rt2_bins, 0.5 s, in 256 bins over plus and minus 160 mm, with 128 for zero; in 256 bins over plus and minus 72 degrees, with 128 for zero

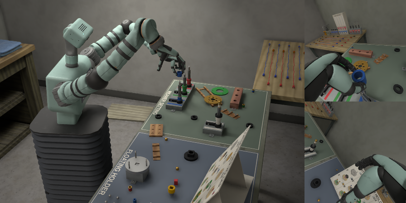R 579 -330 1366, 0 0 -100, 100 0 0, 81, tips 13 -10 103, 18 89 104, 3 90 105. L 599 171 1119, 28 -42 -86, -82 -57 1, 14, tips 13 -22 104, 13 -58 105, 5 -38 53. Base. Camera 648 -1645 1952, -10 87 -49, 99 10 -3

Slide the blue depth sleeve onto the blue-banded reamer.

0 128 128 128 128 128 128 0 128 128 128 128 128 128 128 128 128 128 132 118 128 128 128 254 128 128 128 128 128 128 128 128 128 128 128 128
